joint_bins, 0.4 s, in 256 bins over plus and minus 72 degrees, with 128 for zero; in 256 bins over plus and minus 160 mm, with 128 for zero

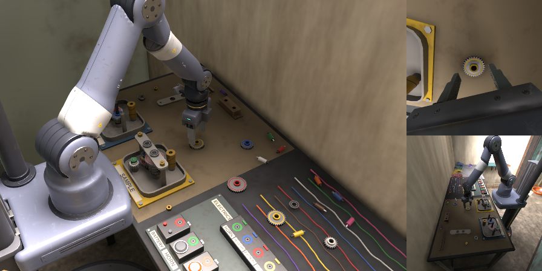R joints -14 46 95 0 38 73, 476 105 48, 1 0 -100, 85 52 1, 61. Torso joints 585. Base. Camera -48 -752 939, 40 63 -67, 85 -53 1

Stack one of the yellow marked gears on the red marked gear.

128 134 128 128 122 128 142 128 128 128 128
